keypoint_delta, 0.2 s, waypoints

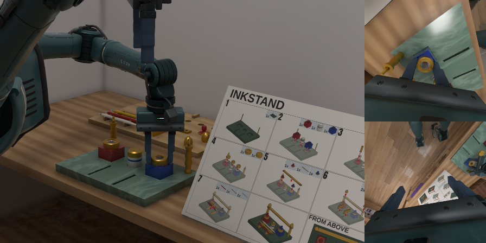R -60 212 1020, 0 100 0, -17 0 98, 110. L -39 546 1359, 0 100 0, -100 0 -10, 41. Base. Camera 613, 1 32 95, 100 -3 0

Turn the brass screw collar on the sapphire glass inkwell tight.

R500500500 L501500502509500524490500471 B500500500
